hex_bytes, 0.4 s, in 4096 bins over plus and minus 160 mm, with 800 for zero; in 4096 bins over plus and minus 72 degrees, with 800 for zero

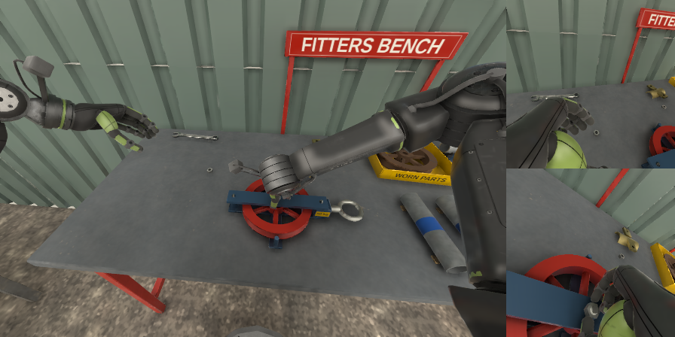R 73 441 354, 0 100 -2, 37 2 93, 12, tips 17 28 106, 17 66 107, 7 43 74, -10 40 66, -22 39 59. L -270 255 398, 67 74 -4, -8 1 -100, 61, tips 15 -9 125, 21 -85 126, 4 -85 125, -12 -85 122, -27 -87 109. Base. Head -7 42. Camera 495, 0 67 74, 100 0 0

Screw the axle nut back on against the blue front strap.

8098138008007FD305E048008008008008008008008008008008008008008008008067FF8048008008005CD800800800800800800800800800800800800800800800800800800800800
